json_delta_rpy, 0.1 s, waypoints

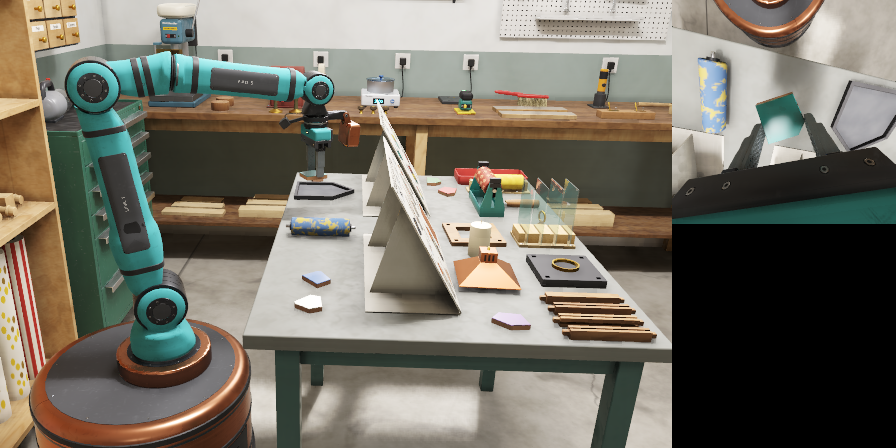R 506 -6 136, 0 -1 -100, -7 100 -1, 56. Base. Camera 1 -1573 600, 32 88 -36, 94 -34 2

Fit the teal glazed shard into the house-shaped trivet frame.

{"arm": {"position": {"x": 16.0, "y": 30.4, "z": 0.4}, "rotation": {"roll": 0.5, "pitch": -0.2, "yaw": 16.9}, "grip": 0.39}}
